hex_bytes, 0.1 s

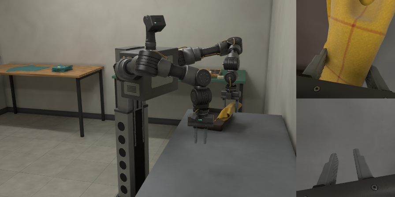R 225 556 1334, 0 100 0, -97 0 24, 30. L 497 580 1873, 1 100 0, 86 -1 -50, 63. Base. Camera 1487, -1 26 97, 100 2 0

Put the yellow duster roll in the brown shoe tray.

800800800800800800B9E80080080080080080082D7CC800811
